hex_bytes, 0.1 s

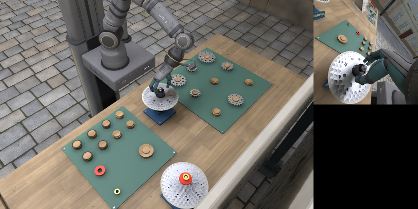R 26 736 707, 0 100 -1, -86 0 -51, 48, tips 12 9 105, 18 69 106, 3 70 106. Base. Camera 892, 1 77 64, 100 -1 0

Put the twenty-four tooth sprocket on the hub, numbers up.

7C273375288D7F3785676800800800800800800800800800800800800
